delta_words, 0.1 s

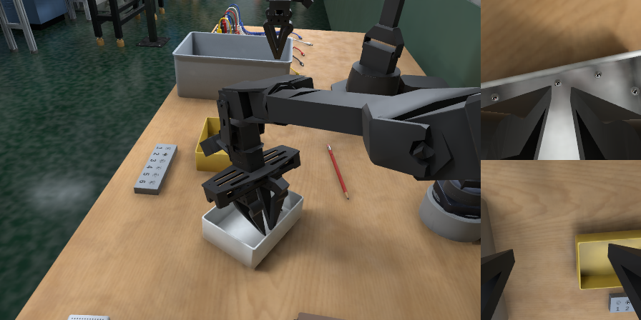R 77 230 699, 1 100 -1, -10 -1 -100, 66. L 47 400 377, 21 96 -19, -80 6 -60, 14. Camera 427, 1 59 81, 100 -2 0

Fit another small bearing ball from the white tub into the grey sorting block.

R tipaway 0 L right 1 down 2 near 1
